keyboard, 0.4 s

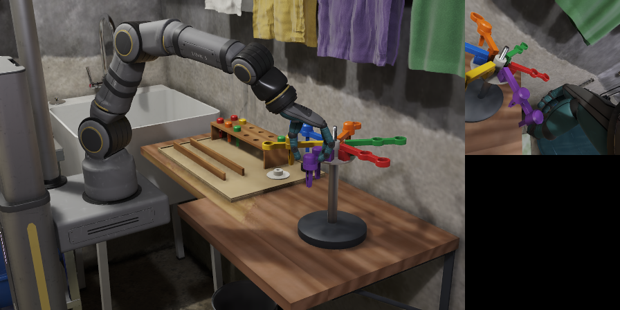R 141 386 1042, 2 100 2, 98 -1 -18, 34, tips 12 16 105, 18 62 106, 3 62 105. Base. Camera 632, -1 34 94, 100 3 0

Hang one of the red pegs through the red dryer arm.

> d3 r28 w28 q2
